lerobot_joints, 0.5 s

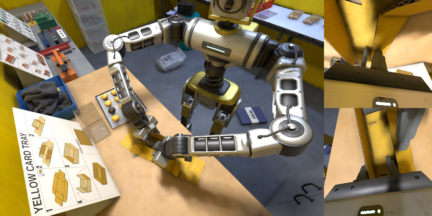R joints 87 35 -114 92 -66 44 -57, 437 -61 18, -7 50 -86, 99 15 0, 44. L joints 85 21 -108 82 -78 41 -27, 495 -22 34, 9 -50 -86, 99 16 1, 0. Torso joints 490. Base. Camera 669 180 689, -47 -40 -79, -60 80 -4
{"right_j1.pos": 87.0, "right_j2.pos": 34.7, "right_j3.pos": -114.1, "right_j4.pos": 92.0, "right_j5.pos": -65.6, "right_j6.pos": 43.7, "right_j7.pos": -57.0, "right_grip.pos": 40, "left_j1.pos": 84.9, "left_j2.pos": 21.0, "left_j3.pos": -107.9, "left_j4.pos": 81.5, "left_j5.pos": -78.0, "left_j6.pos": 41.0, "left_j7.pos": -27.4, "left_grip.pos": 0, "t1.pos": 489.9, "forward.pos": 0.0, "left.pos": 0.0, "turn_left.pos": 0.0}

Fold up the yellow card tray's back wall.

{"right_j1.pos": 86.2, "right_j2.pos": 33.8, "right_j3.pos": -114.1, "right_j4.pos": 90.5, "right_j5.pos": -64.9, "right_j6.pos": 44.6, "right_j7.pos": -57.6, "right_grip.pos": 40, "left_j1.pos": 83.8, "left_j2.pos": 20.1, "left_j3.pos": -108.3, "left_j4.pos": 80.2, "left_j5.pos": -77.8, "left_j6.pos": 41.3, "left_j7.pos": -28.0, "left_grip.pos": 0, "t1.pos": 488.8, "forward.pos": 0.0, "left.pos": 0.0, "turn_left.pos": 0.0}
